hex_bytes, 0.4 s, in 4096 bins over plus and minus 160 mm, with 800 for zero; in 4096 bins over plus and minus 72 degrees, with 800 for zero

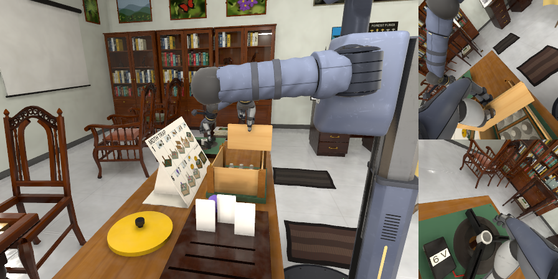R -32 419 1390, 0 100 -1, -32 1 95, 96, tips 15 -32 111, 21 125 111, 4 125 113, -12 126 109, -30 121 88. L 164 264 997, 0 100 -1, -22 -1 -98, 2, tips 15 -39 124, 23 -55 126, 6 -55 125, -10 -42 56, -22 -42 51. Base. Camera 501, -1 30 95, 100 2 0

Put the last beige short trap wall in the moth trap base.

8008008008008008000008008008008008008008008008008008008008008008006EE3E4851800800800FFF800800800800800800800800800800800800800800800800800800
